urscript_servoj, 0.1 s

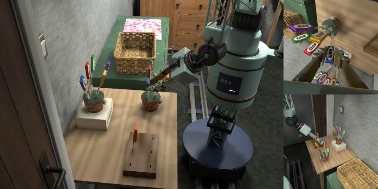R joints 4 37 138 -86 46 139, 525 -276 981, -4 -71 -70, 84 35 -41, 31. Torso joints 162. Base. Camera 1433 157 1687, -70 -38 -61, -48 88 1
servoj([0.0681, 0.6423, 2.4155, -1.5032, 0.7978, 2.4212])
rq_move(210)
set_torso([0.162])
set_base([0.000, 0.000, 0.0000])

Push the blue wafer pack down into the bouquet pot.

servoj([0.0716, 0.6422, 2.4134, -1.4985, 0.7914, 2.4103])
rq_move(212)
set_base([0.000, 0.000, 0.0001])
